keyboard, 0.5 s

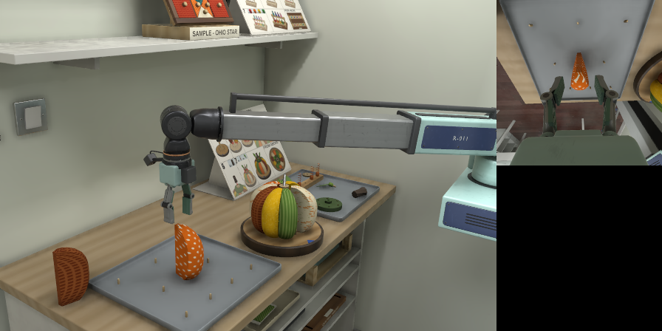R -159 489 1084, 1 100 0, 57 0 83, 54. Base. Camera 661, 1 32 95, 100 -2 0

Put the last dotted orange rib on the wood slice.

> f3
